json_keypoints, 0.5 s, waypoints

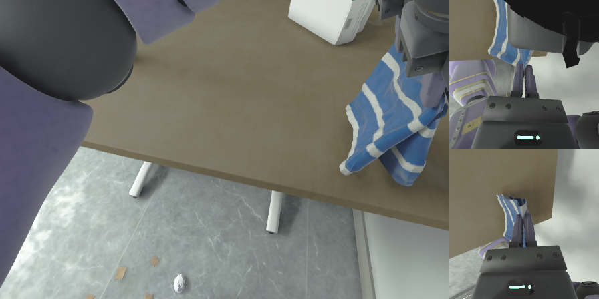R 452 -227 917, 10 -49 -86, -21 -86 47, 3. L 345 -200 918, 14 -50 -85, -21 -86 47, 4. Camera 177 -1 1040, 62 1 -79, 2 -100 0
{"right": {"points": [440.4, -168.0, 1020.6, 454.2, -217.1, 911.3, 449.4, -237.2, 922.2]}, "left": {"points": [327.4, -140.4, 1020.2, 342.2, -210.5, 923.2, 347.1, -190.2, 912.2]}}

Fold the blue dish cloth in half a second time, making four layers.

{"right": {"points": [441.3, -163.5, 1014.1, 453.8, -218.7, 907.7, 449.8, -235.4, 917.8]}, "left": {"points": [328.3, -136.0, 1013.7, 342.1, -211.2, 920.2, 347.3, -189.5, 907.2]}}
